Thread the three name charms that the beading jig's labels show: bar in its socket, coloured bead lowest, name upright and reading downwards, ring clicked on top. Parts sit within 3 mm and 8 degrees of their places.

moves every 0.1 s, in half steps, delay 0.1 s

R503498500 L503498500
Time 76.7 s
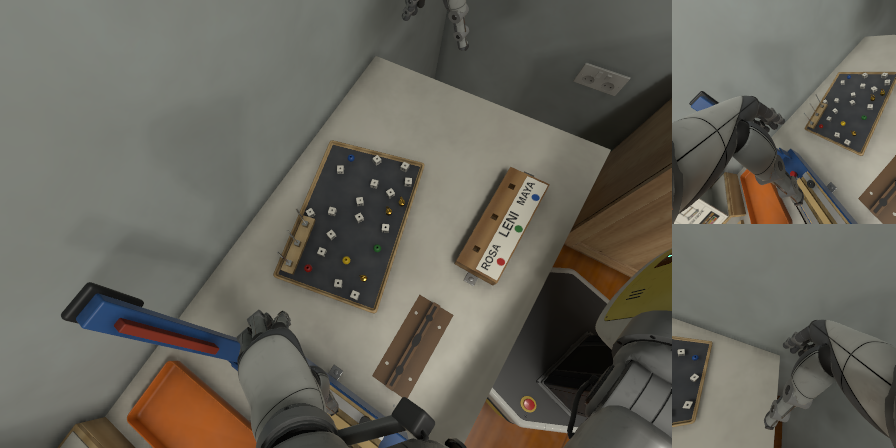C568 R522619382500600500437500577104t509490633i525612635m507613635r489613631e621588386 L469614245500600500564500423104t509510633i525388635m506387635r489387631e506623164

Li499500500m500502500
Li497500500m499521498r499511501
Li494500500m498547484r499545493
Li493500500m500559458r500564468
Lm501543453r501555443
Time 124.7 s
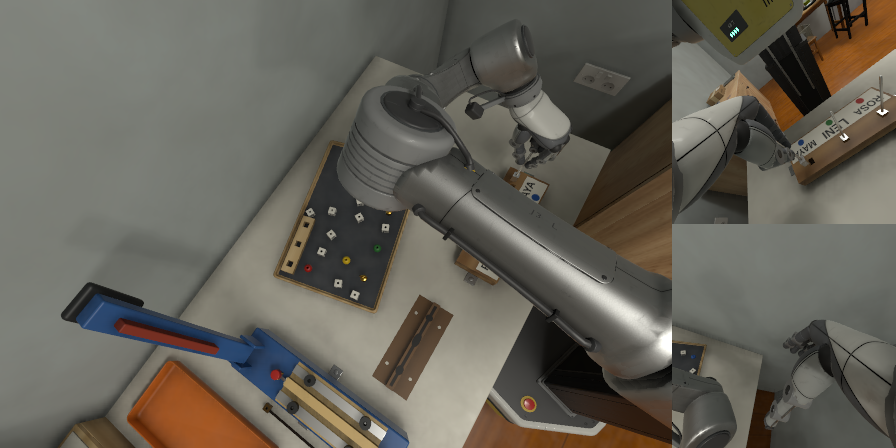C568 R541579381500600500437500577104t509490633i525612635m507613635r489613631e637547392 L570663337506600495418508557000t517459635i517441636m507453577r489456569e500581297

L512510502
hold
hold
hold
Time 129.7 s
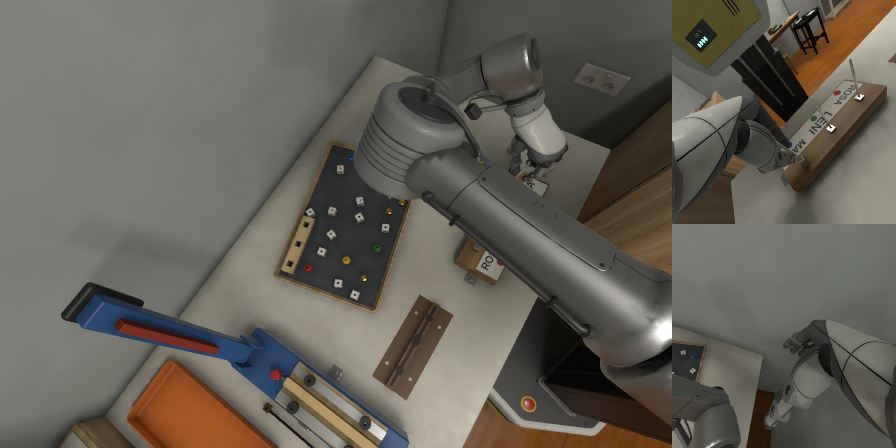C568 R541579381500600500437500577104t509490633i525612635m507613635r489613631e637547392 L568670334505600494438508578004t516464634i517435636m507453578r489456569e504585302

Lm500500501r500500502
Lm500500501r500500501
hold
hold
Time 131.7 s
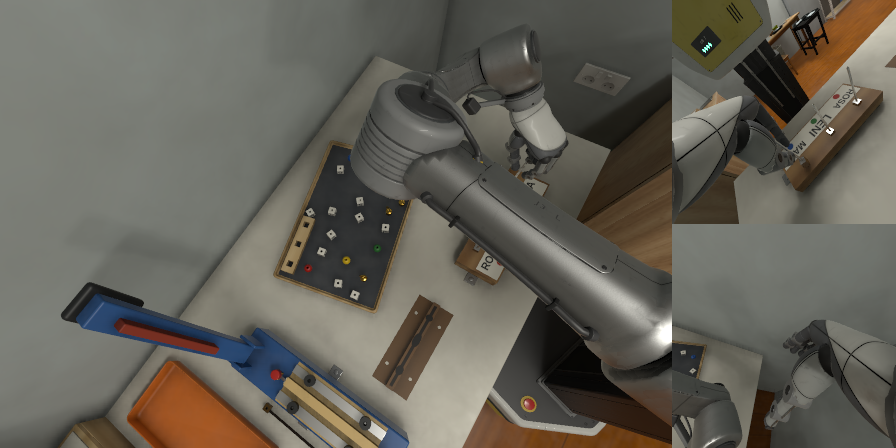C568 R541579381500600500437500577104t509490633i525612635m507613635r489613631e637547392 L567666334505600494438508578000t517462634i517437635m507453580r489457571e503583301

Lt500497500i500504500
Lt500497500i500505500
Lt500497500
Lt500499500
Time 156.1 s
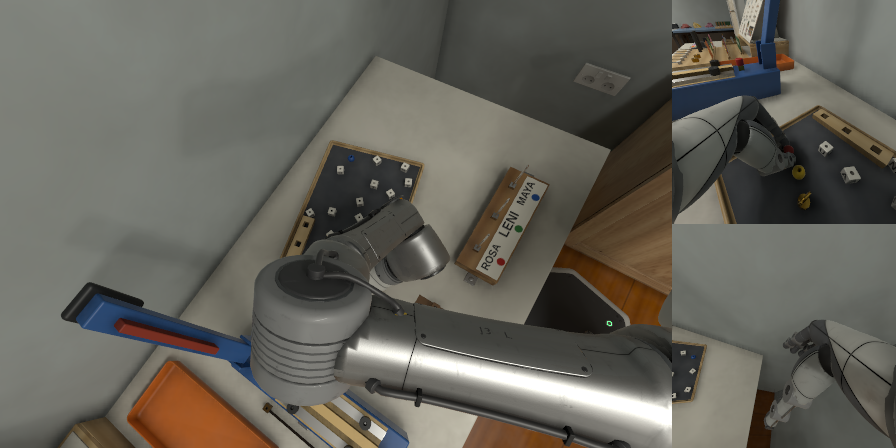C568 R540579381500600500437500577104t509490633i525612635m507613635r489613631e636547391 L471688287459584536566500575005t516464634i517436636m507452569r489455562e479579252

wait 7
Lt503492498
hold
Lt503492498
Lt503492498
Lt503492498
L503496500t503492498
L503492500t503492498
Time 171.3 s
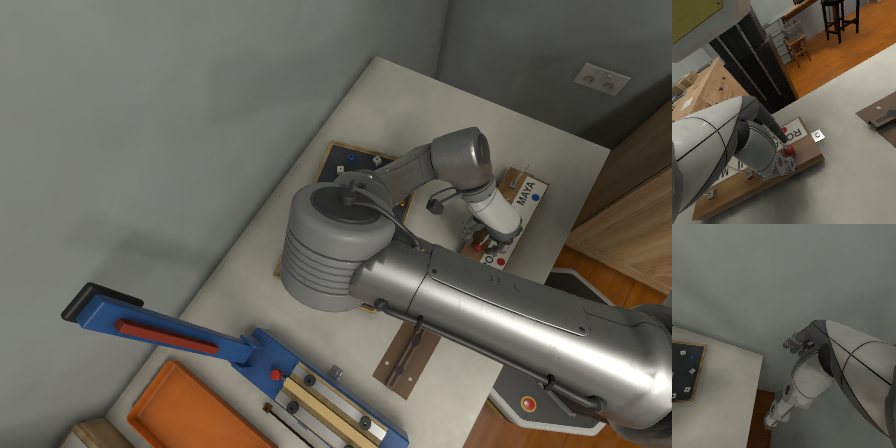C568 R540579381500600500437500577104t509490633i525612635m507613635r489613631e636547391 L545679299492599489417499555016t515472635i516427636m507453578r489456571e484581271

L501450498500502500500m499500502
L501428498500504500500i500501499
L501416498500506500500
L500410500500506500500t500499500m500500501
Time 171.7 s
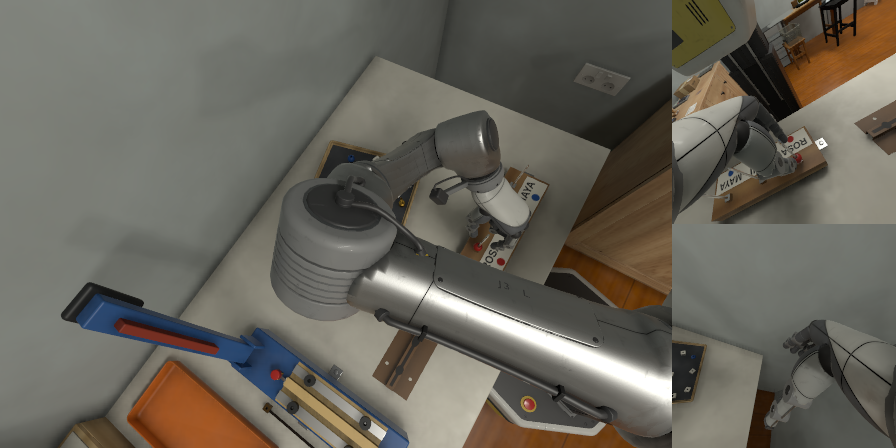C568 R541579381500600500437500577104t509490633i525612635m507613635r489613631e637547391 L545665299492599490418499558016t515472635i516428635m506453580r489456571e484572268

L482424500500508500500
L452454502498508499500
L428490503497508500500e495492478
L418520503499508502500
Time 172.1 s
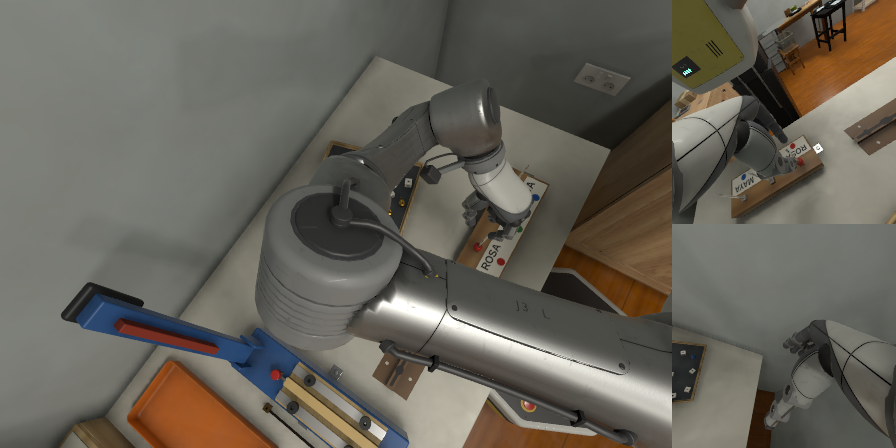C568 R541578381500600500437500577104t509490633i525612635m507613635r489613631e637547392 L536654300492599490422500562015t515471635i516428635m507453580r489456571e483565261

L417536504499508502500
L419544504499508502500
L419546504499508502500
L421546502500508503500
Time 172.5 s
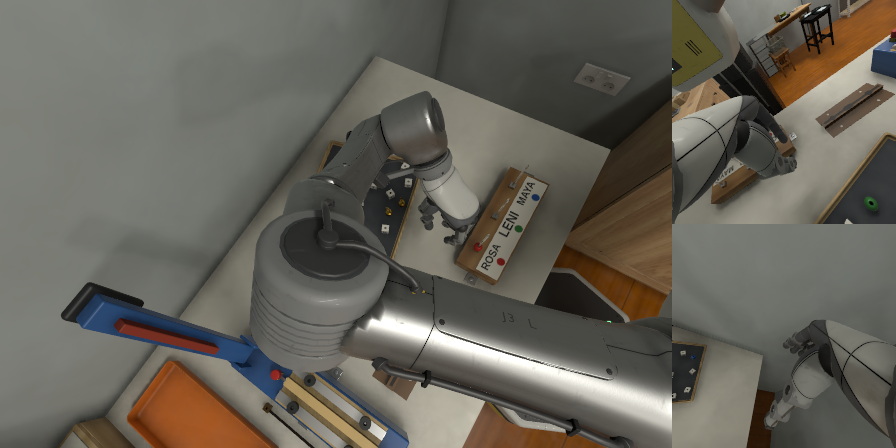C568 R540579381500600500437500577104t509490633i525612635m507613635r489613631e637547392 L518663301492599490425501567015t515471635i516428635m507453580r489456571e481571258

L421546502500510503500
L421546502500510503500
L425548503500508503500
L432552504500508503500
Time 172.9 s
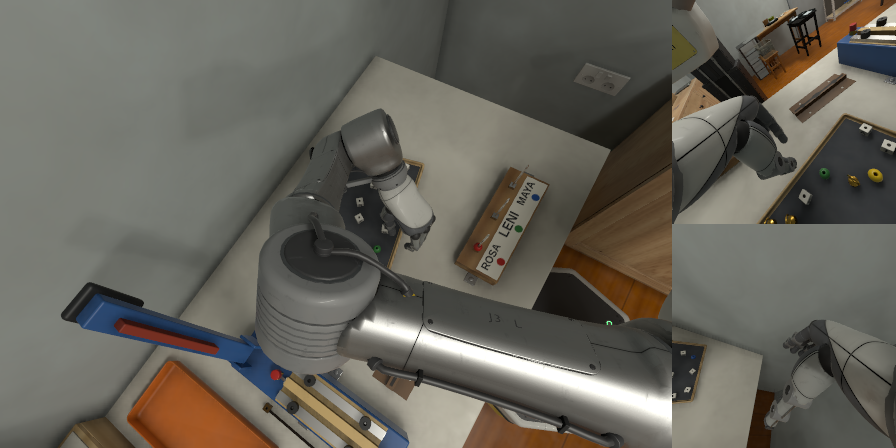C568 R540579381500600500437500577104t509490633i525612635m507613635r489613631e637547392 L501673301491599490430500571015t515471635i516428635m507453580r489456571e480577258

L449550502500508503500
L472542500500508500500
L488526498e503516515
L498510499500502503500
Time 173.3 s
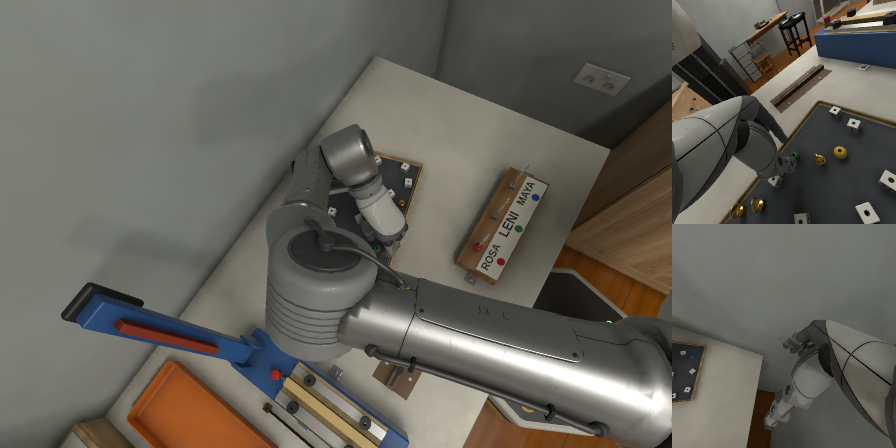C568 R540579381500600500437500577104t509490633i525612635m507613635r489613631e637547392 L493682302491599490433501574015t515471635i516428635m507453580r489456571e480583261

hold
hold
hold
hold
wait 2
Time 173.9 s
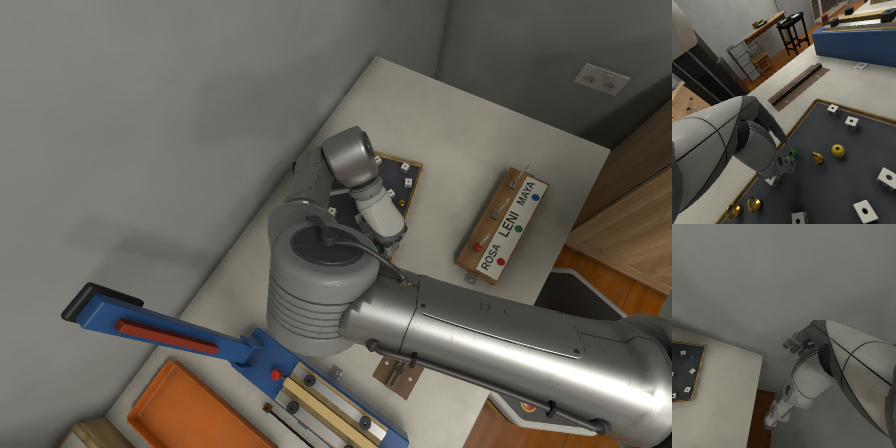C568 R540579381500600500437500577104t509490633i525612635m507613635r489613631e637547392 L492682302490599490433500575015t515471635i516428635m507453580r489456571e481582262

L504516498t501495499i500502500
L504530498t501494500i500504501
L503526497i500504500
L503514497t500496500i500505500
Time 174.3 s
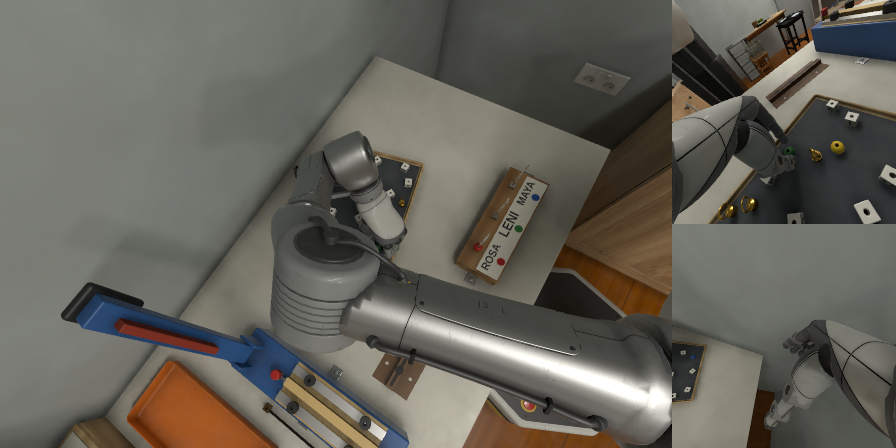C568 R540579381500600500437500577104t509490633i525612635m507613635r489613631e637547392 L493687302490599490433500574008t516466634i516430636m507453580r489456571e481586263

Lt501495500i501507500
Lt501495500i501505500
L503498500t500498500i500501500
Lt500496498i500505498m500500499r500500499
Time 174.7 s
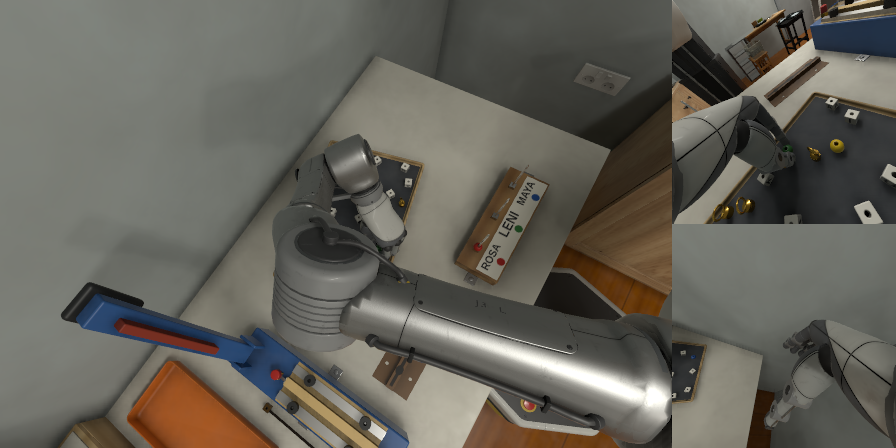C568 R541578381500600500437500577104t509490633i525612635m507613635r489613631e637547392 L493688301489599490433500575004t516463635i517434636m506453580r489456571e481586263

Lm500500497r500500497
Lt501494498i501507498
L503496500m500500496r500500497
L503490500i501505499m500500497r500500497
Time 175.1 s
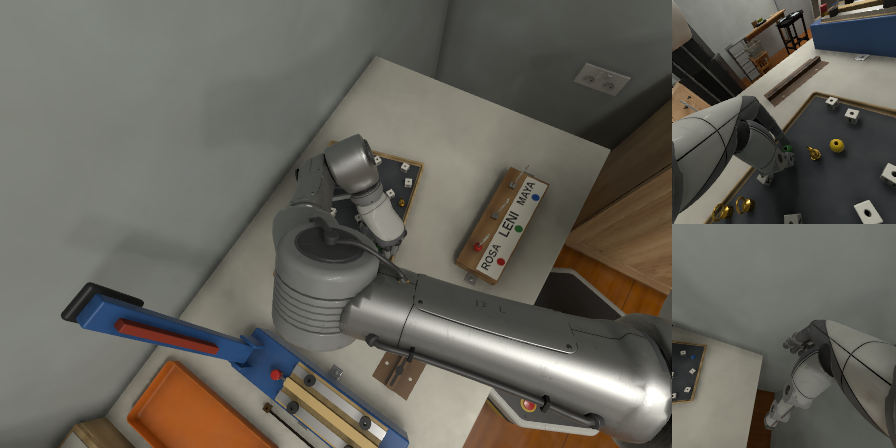C568 R540579381500600500437500577104t509490633i525612635m507613635r489613631e637547392 L493688302490599490433500575003t516464634i517435635m507453577r489456568e481586263

L503482500m500500497r500499497
L507466501500498500500
L517452501500496500500
L539444506500494500500
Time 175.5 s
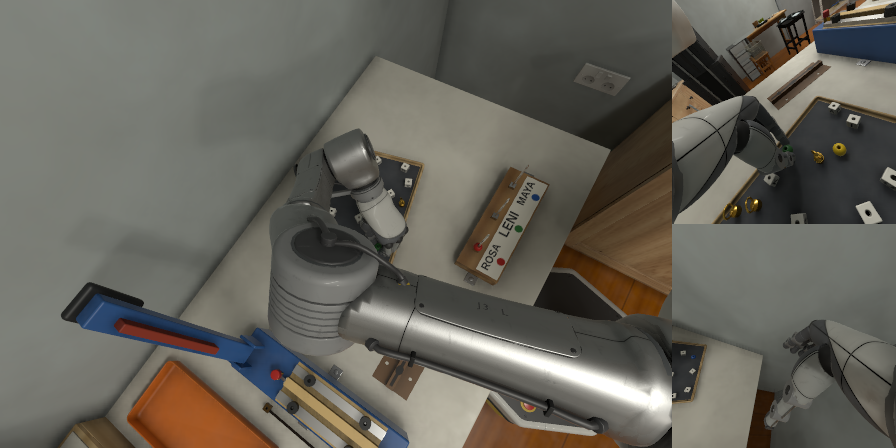C568 R540579381500600500437500577104t509490633i525612635m507613635r489613631e637547392 L494681302490599491432500574003t516463634i517435636m507453575r489455565e480582261

L560440512500492500500
L574446517500492500500
L583454518500492500500e511476524
L586458518498492499500
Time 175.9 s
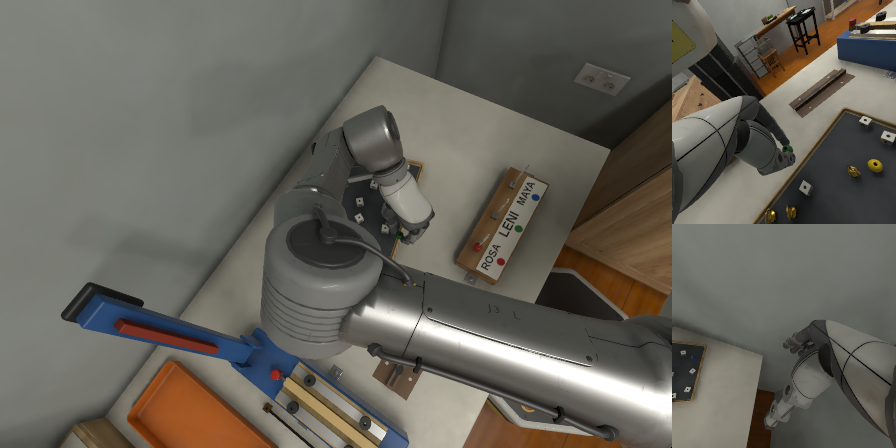C568 R540579381500600500437500577104t509490633i525612635m507613635r489613631e637547392 L509670305489599490428499570003t516463634i517435636m507453575r489455565e482575262

L587460519498490499500
L586460518498490499500
L586460518501492498500
L586462518501492498500
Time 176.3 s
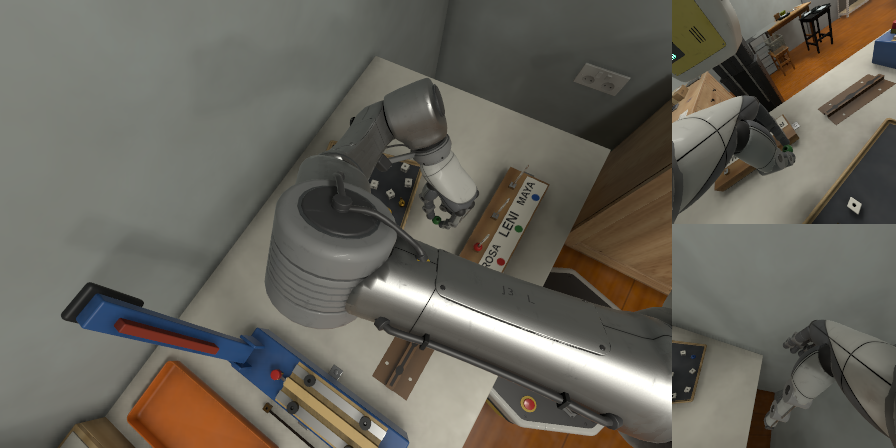C568 R540579381500600500437500577104t509490633i525612635m507613635r489613631e637547392 L527661310490599489424499565003t516463634i517435636m507453575r489455565e484571268

L589462518500492497500
L589466518500492497500e523484542
L587472519500490500500
L583484518500490500500
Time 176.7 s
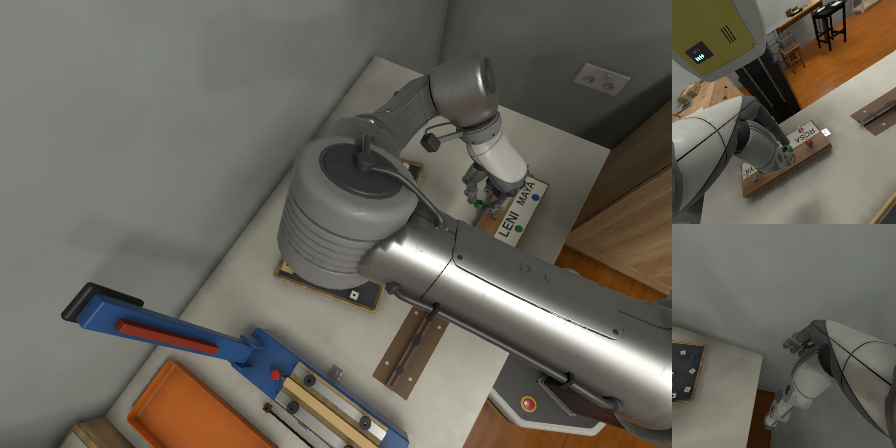C568 R541579381500600500437500577104t509490633i525612635m507613635r489613631e636547391 L546654314491599488420499560003t516463634i517435636m507453575r489455565e489567277

L573496515501492498500
L546510509501494498500
L523518503500494497500
L508512499
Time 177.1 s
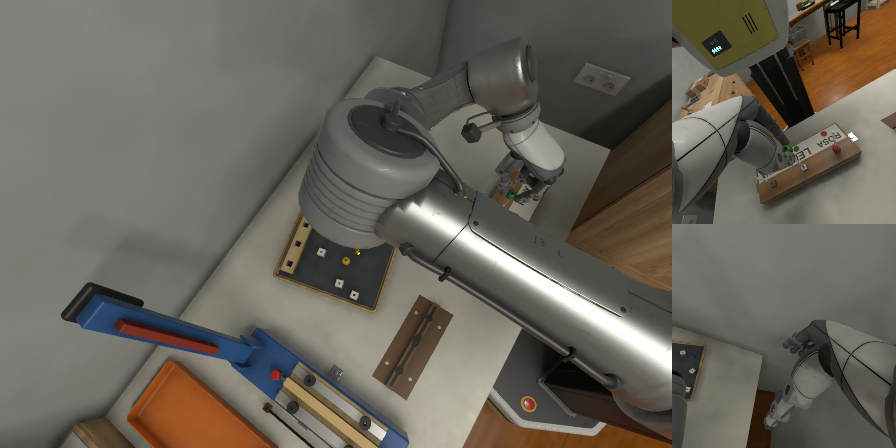C568 R541579381500600500437500577104t509490633i525612635m507613635r489613631e636547391 L557656316492599488417500556003t516463634i517435636m507453575r489455565e492569283

hold
L501500498
hold
hold
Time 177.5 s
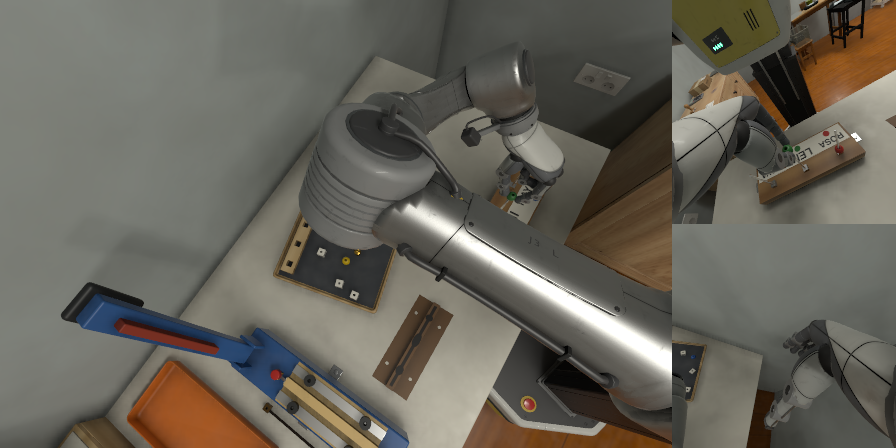C568 R541579381500600500437500577104t509490633i525612635m507613635r489613631e637547391 L557656316492599488417500555003t516463634i517435636m507453575r489455565e492569283

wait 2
L501502498
L501506498
L500510500
L500510500
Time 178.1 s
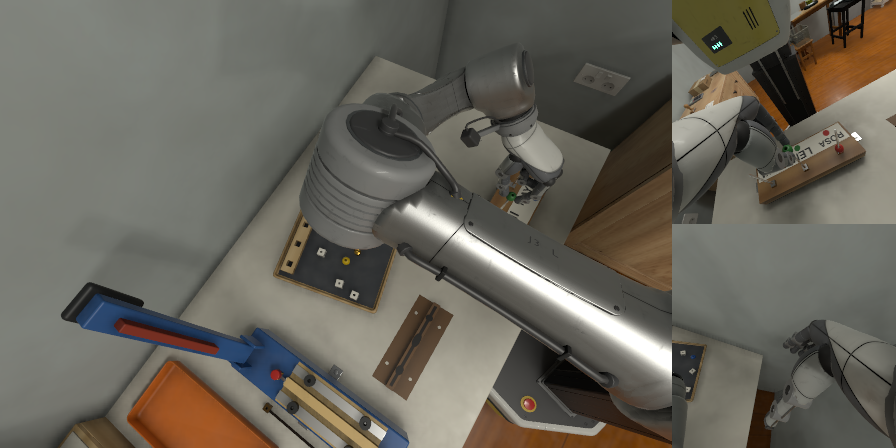C568 R541579381500600500437500577104t509490633i525612635m507613635r489613631e637547392 L557657317492599488417500555003t516463634i517435636m507453575r489455565e492570284

L501506498
hold
hold
hold
hold
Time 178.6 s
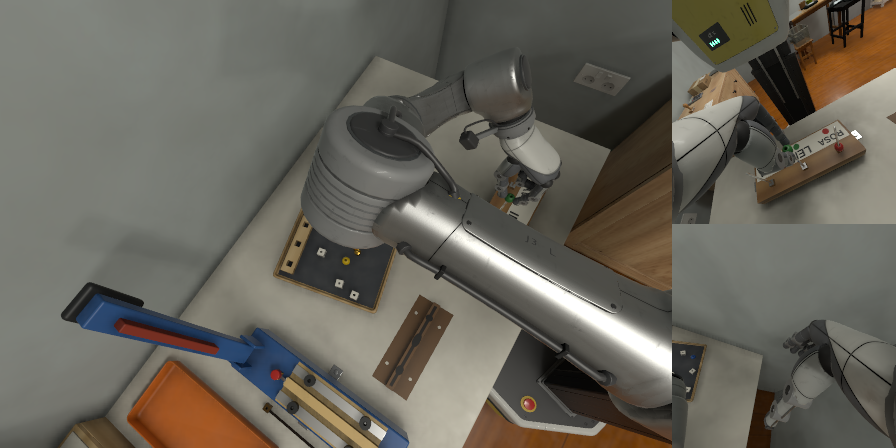C568 R541579381500600500437500577104t509490633i525612635m507613635r489613631e637547392 L557659317492599488417500555003t516463634i517435636m507453575r489455565e492571284

L501546498t500498499i500503499
L501590498t500501500i500501500
L501598498i500499500
L501578498
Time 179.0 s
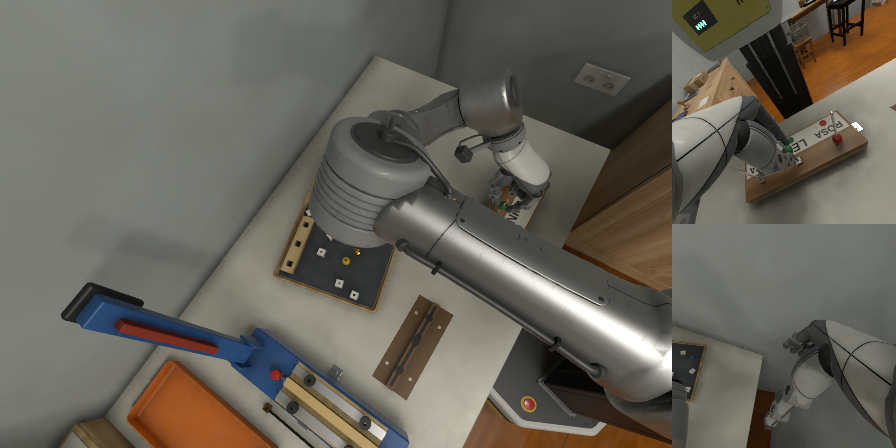C568 R541579381500600500437500577104t509490633i525612635m507613635r489613631e637547392 L557674317492599487417501555005t516465634i517434636m507453575r489455565e493581287

L503546497t500501500i500498500
Li500498500
L501498498t499505500i499494500
Lt499506500i499494500m500500502r500501503
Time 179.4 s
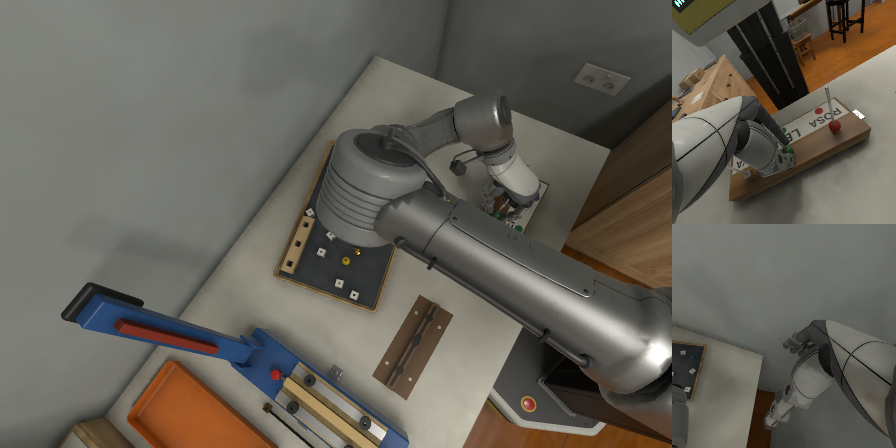C568 R541578381500600500437500577104t509490633i525612635m507613635r489613631e637547392 L557680317492599488417501555008t516466634i517432636m507453574r489455565e493585288

Lr500501504
Lm500500502r500501505
Lm500500502
L500498500m500500502
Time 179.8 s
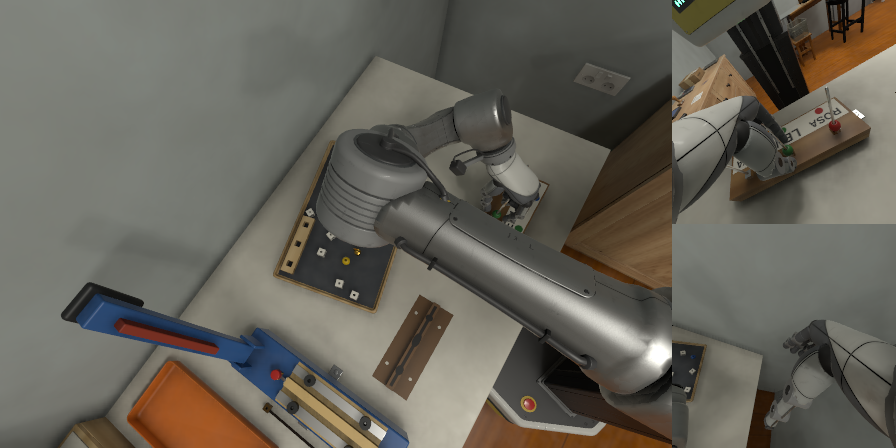C568 R541579381500600500437500577104t509490633i525612635m507613635r489613631e637547392 L557680317492599488417500555015t515471634i516427636m507453577r489456570e493585288

Lm500500502r500500501
L501498498m500500502
Lm500500502
hold
L501490498t500498500i500504499
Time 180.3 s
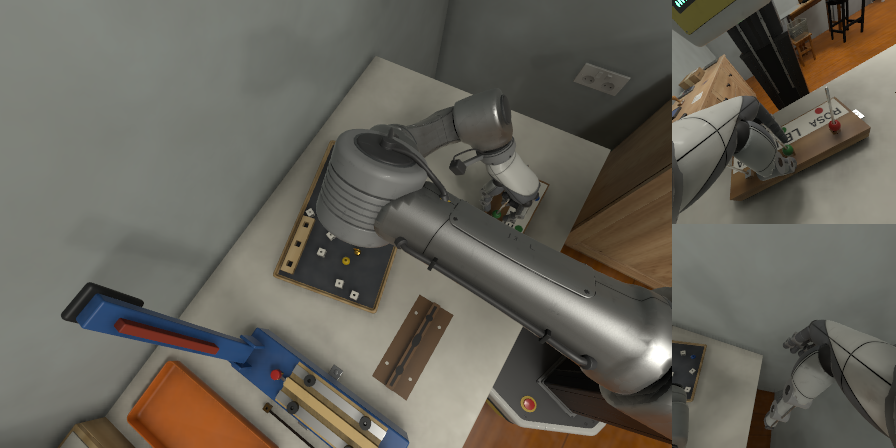C568 R541579381500600500437500577104t509490633i525612635m507613635r489613631e637547392 L557680317492599488417500555015t515471634i516427636m507453580r489456571e493585288

L501472498t500495499i500507498m500500498r500500498
L501450498502504501500t500499500i500503500m500500501r501500500
L503428497500514500500i500499500m500500501r500500501
L498412499500524500500i500498501r500500501e513442506
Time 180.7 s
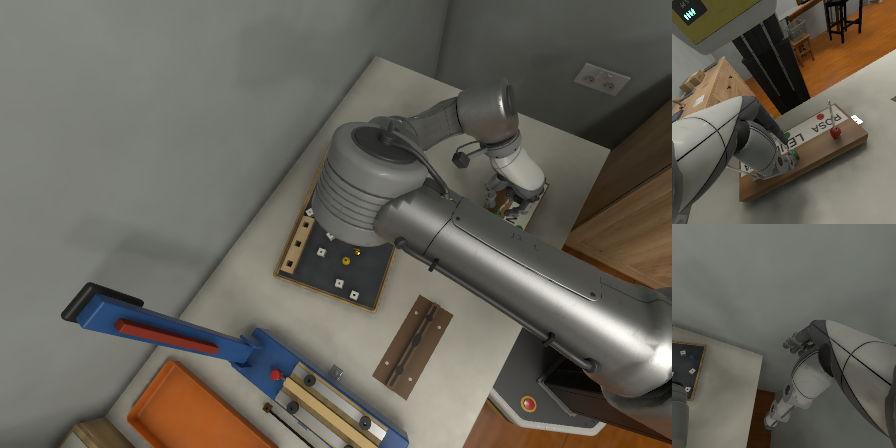C568 R541579381500600500437500577104t509490633i525612635m507613635r489613631e637547392 L557669317492599489419500559011t515469634i517430635m507453580r490457571e493578287

L496400502500530500500e518434507
L476418514500532500500
L444460531497532500500
L418496547497532500500
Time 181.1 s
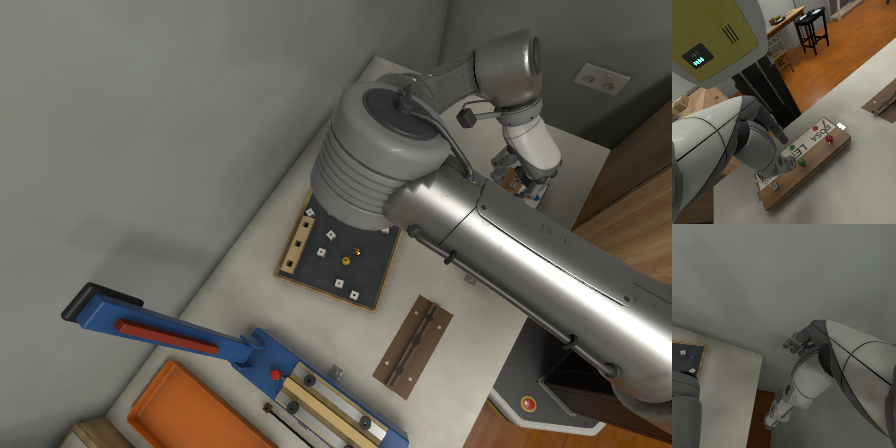C568 R541578381500600500437500577104t509490633i525612635m507613635r489613631e637547392 L550653321490599491435500576013t515470634i517429636m507453580r489456571e495568288

L412520552499534502500
L412530552500534503500
L412532552500534503500
L413532550500534503500
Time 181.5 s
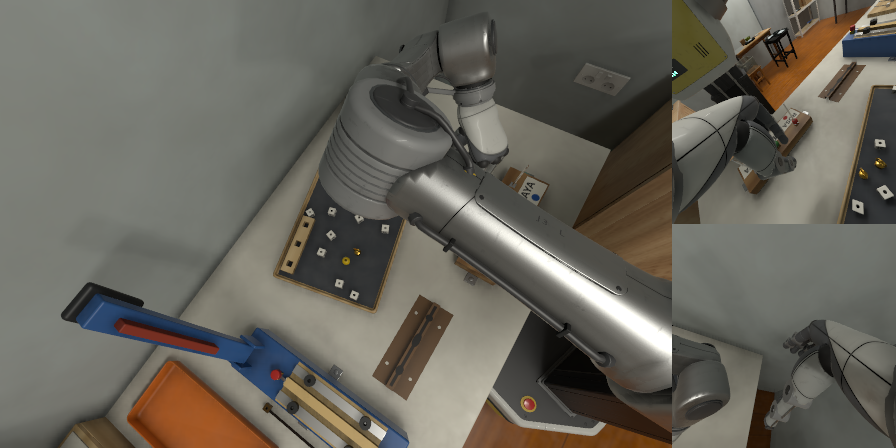C568 R540579381500600500437500577104t509490633i525612635m507613635r489613631e637547392 L530659332488599493456501590013t515470634i517429636m507453580r489456571e498572292

L411532549500534503500t500499500e523526535
L410532551500534503500e525526533
L412532552503534503500e523532532
L411532549503534503500e525534533
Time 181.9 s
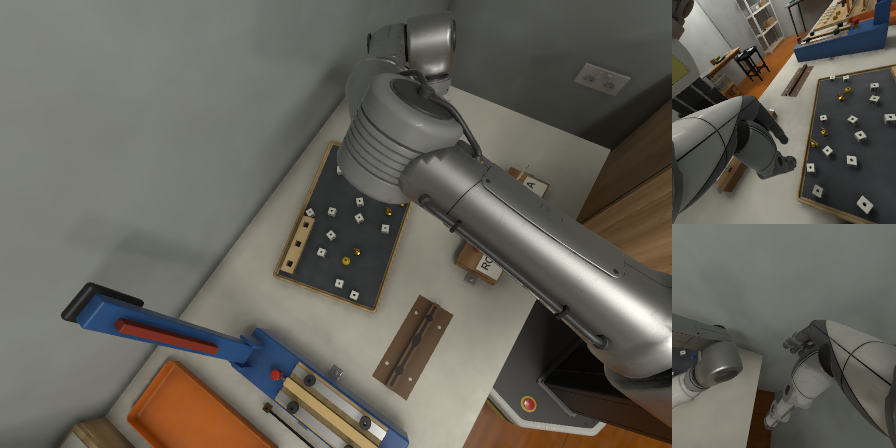C568 R541579381500600500437500577104t509490633i525612635m507613635r489613631e637547391 L511666344487599497480501598012t515469634i517429636m507453580r489456571e502578299

L411532549500534503500
L410532551500534503500
L412534552503534503500
L418536544503534503500
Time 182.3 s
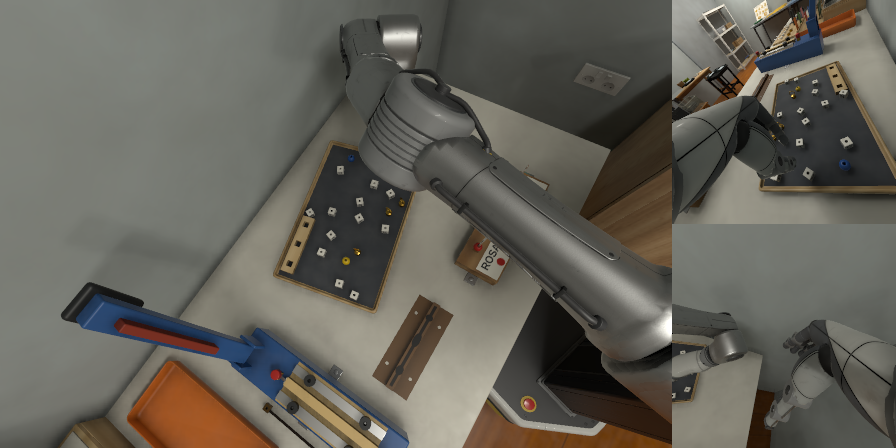C568 R541579381500600500437500577104t509490633i525612635m507613635r489613631e637547391 L491673355488599500504501600012t515469634i517429636m507453580r489456571e508587306

L427536539502536504500
L446538528502534504500
L470536514502528504500
L488526506503520503500
